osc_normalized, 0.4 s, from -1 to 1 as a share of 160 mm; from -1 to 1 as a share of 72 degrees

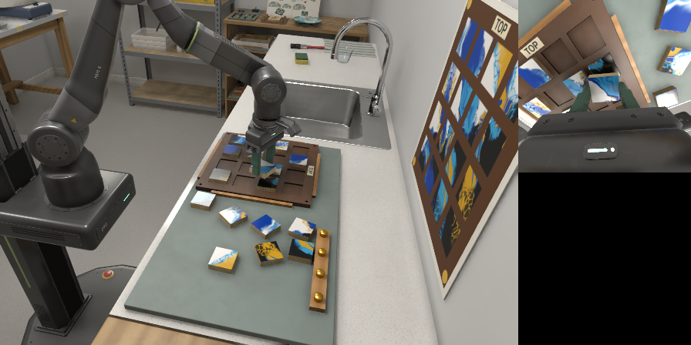R 570 99 84, -1 0 -100, -44 -90 1, 51. Base. Camera 676 -714 642, -11 81 -58, 98 17 5

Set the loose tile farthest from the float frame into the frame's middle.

[0.110, 0.626, -0.067, -0.005, 0.003, 0.276, 0.28, 0.000, 0.000, 0.000]
